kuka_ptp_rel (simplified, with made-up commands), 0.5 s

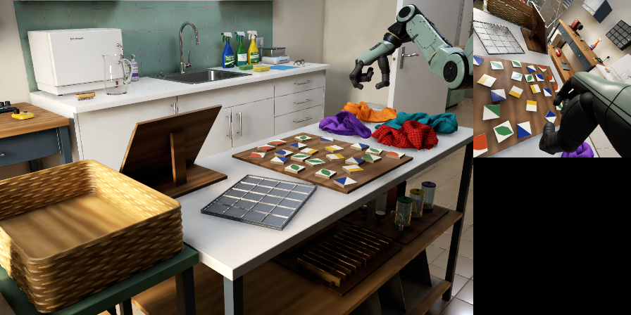R joints 22 36 83 38 -107 -65, 672 -110 224, 0 0 -100, 53 85 0, 24, tips 21 26 130, 22 87 131, 8 53 88, -14 48 78. Torso joints 752. Base. Camera -352 1029 488, 82 -48 -32, -51 -86 -2

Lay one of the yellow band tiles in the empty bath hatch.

PTP_REL {A1 -6.67, A2 0.58, A3 -5.21, A4 0.57, A5 -1.67, A6 -10.10}
GRIP(31.0)
SET_thumb({thumb_x 0.3, thumb_y -4.9, thumb_z -1.5})
SET_index({index_x -0.5, index_y 5.0, index_z 0.9})
SET_ring({ring_x 0.0, ring_y -0.1, ring_z 0.9})
